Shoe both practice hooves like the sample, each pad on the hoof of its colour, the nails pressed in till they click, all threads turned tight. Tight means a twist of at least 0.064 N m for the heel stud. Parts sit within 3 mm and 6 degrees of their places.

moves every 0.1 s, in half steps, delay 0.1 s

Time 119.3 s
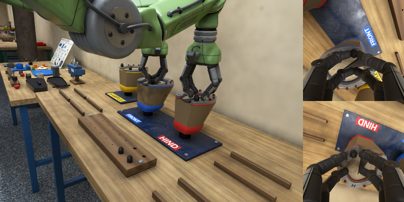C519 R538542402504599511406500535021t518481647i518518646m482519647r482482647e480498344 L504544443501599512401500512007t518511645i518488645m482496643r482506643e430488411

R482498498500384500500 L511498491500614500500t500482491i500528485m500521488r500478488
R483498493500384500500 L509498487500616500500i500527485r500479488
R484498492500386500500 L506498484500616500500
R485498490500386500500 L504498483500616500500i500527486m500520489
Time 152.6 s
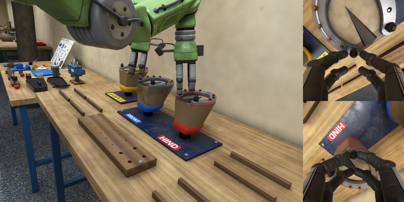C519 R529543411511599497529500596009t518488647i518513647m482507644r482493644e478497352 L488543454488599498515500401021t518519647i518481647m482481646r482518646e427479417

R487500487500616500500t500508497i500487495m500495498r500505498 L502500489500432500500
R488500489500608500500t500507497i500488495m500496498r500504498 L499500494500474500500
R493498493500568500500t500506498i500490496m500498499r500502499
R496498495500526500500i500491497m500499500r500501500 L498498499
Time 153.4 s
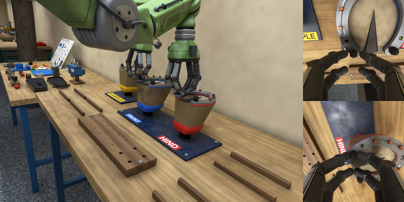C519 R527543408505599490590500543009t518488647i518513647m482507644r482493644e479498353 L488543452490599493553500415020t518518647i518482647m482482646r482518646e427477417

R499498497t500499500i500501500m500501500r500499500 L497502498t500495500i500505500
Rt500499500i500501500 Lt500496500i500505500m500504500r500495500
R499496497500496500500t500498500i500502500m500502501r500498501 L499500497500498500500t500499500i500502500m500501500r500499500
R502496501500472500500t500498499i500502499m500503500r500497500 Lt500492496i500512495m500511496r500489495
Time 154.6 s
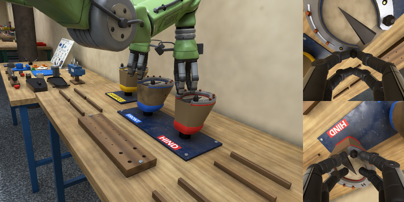C519 R529543413511599503471500596022t518481647i518519647m482518646r482482646e478497351 L488544456490599505460500408007t518511646i518488646m482494643r482504643e426484416

R491498513500386500500 L508498510500614500500t500483491i500526486m500518490r500482490
R487500508500386500500 L512498508500614500500t500483492i500525487m500517491r500484491
R487496508502384501500 L514498504502614501500t500484493i500524488m500516492r500485492
R485498504502384501500 L514498500502614501500m500515492
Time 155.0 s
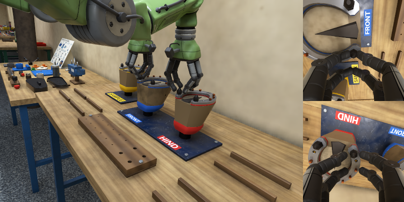C519 R527542416505599510410500543022t518481647i518519647m482518646r482482646e478495350 L490544459496599511406500467007t518511646i518488646m482494643r482505643e425489415

R484500502500386500500 L514498497500616500500t500485493i500523489m500514493r500486493
R483500496500386500500 L515498496500616500500i500521490m500513494r500487494
R483498493500386500500 L513498492500614500500t500487494i500520491m500511495r500489495
R484498492500384500500 L511498488500614500500t500488494i500518491m500510495r500490495
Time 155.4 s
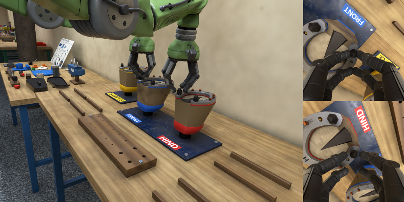C519 R523542416495599510407500462022t518481647i518519647m482518646r482482646e479491350 L494544458505599511412500548008t518512646i518488646m482494643r482505643e423493414

R486498488500384500500 L510498485500614500500t500489495i500517492m500509496r500491496
R490498486502384501500 L508500484499614502500i500516493m500508496r500492496
R491498484502384501500e507464507 L504498483501614503500e507516507
R494496484501384498500 L501498481500614500500
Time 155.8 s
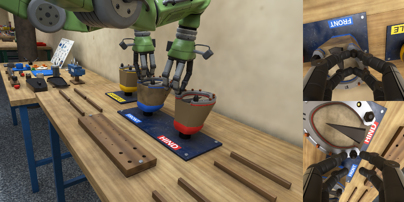C519 R521542414489599504467500406022t518481647i518519647m482518646r482482646e480486351 L496544455511599503476499597008t518512646i518488646m482493644r482505643e424496415

R497498483501384498500 L498498482500614500500m500509496
R499500483500386500500 L493498481500614500500
R502500482500386500500 L491500484500614500500
R506500484500384500500 L488500485500614500500
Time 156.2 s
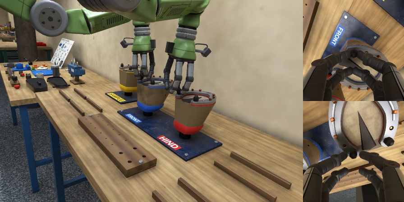C519 R521542411490599495548500412022t518481647i518519647m482518646r482482646e480480352 L495544452510599494556499583008t518512646i518488646m482493644r482505643e424497416

R508500488500392500500 L486500488502614501500
R506498492500432500500 L484500492502614501500
R501498496500474500500 L484500494499606502500
L491498496499566502500
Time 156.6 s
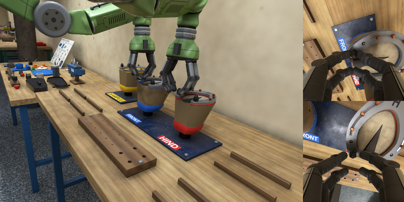C519 R523543409494599490585500448022t518481647i518519647m482518646r482482646e480477353 L492544450502599490599500516008t518512646i518488646m482493644r482505643e426498418

L495500497500524500500
R498500499
hold
Rt500504500i500497500m500498500r500502500 L498498499500500500500t500491497i500513495m500507497r500494497
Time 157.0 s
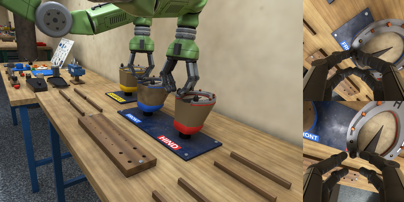C519 R523543409494599490585500448022t518481647i518519647m482518646r482482646e480477353 L492544450501599489600500505008t518512646i518488646m482493644r482505643e427498418

R498500499t500506500i500495500m500496500r500504500 Lt500497499i500504498m500502499r500498499
R498502499t500506500i500495500m500495500r500505500 Lt500501500i500499500m500499500r500501500
Ri500495500m500495500r500505500 L498496499498500499500i500499500r500501500
Rt500503499i500495499m500497499r500503499 L499496497498496499500t500502500i500499500m500498500r500502500
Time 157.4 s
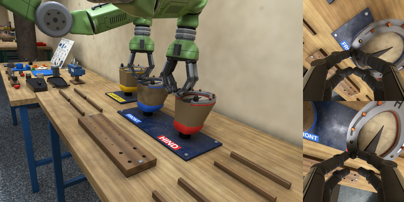C519 R523543409494599490585500448012t518487647i518514647m482514646r482486646e480477353 L492544450501599489600500505012t518514647i518486647m482492644r482507644e427498418

Rt500510495i500486494m500488494r500512494 L503496499500472500500t500502500i500498500m500498500r500502500
R498500499500506500500t500516492i500479489m500481490r500519490 L507496500500442500500t500504500i500496500m500495501r500506501
R496500499500528500500t500514493i500481490m500485492r500515492 L511496502500410500500i500496500m500493502r500508502
R493498503501556498500t500515493i500479489m500487494r500513494e502502501 L511496505500390500500t500503500m500493502r500508502e495500497
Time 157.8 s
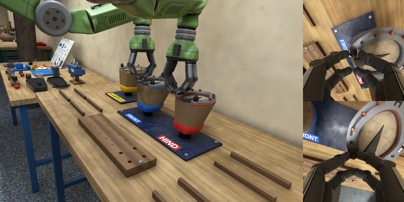C519 R522543409493599491581500441008t518489646i518512646m482506642r482494642e480478353 L494543450505599490590500543018t518517647i518483647m482488645r482512645e426497417

R491498506501586498500t501517492i500477488m500485493r500515493 L511496509500382500500m500494502r500507502e493500496
R492498509500604500500t501518491i500475487m500484492r500516492 L509498511500380500500m500496501e493496496
R494498513500614500500i500476487e504512501 L506498513500380500500e496496495
R496498514500616500500t500516492i500477488m500485492r500515492 L503498514500380500500
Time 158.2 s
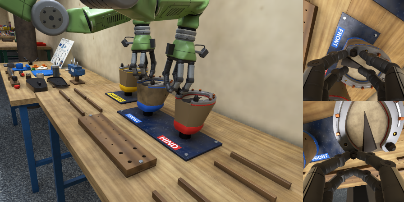C519 R521543412489599497523500403007t519489646i518512646m482505643r482495643e480480352 L496543453511599497526500597021t518519647i518481647m482482646r482518646e424496416

R500498514501614498500m500486493r500514493 L498498513500380500500m500499500r500501500
R502498511501614498500t500515492i500478489m500487493r500513493 L496498514500380500500
R505498511500616500500 L491498513500380500500
R508498510502616501500 L488498511500380500500
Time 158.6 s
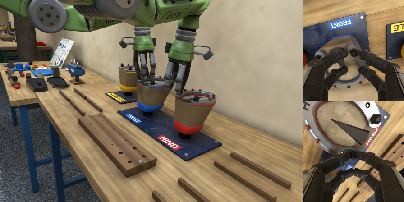C519 R521543415491599506443500418008t518489646i518512646m482505643r482495643e479486350 L495543457509599506442500582021t518519647i518481647m482481646r482519646e424494415

R512498508500616500500 L484498509500380500500
R511498505500614500500t500517491i500476487m500484491r500516491 L484498506502380501500
R513498502500614500500t500518491i500475486m500483491r500517491 L483498503502380501500
R513498499500616500500i500474486m500483490e498510499 L482498498500378500500e509484504
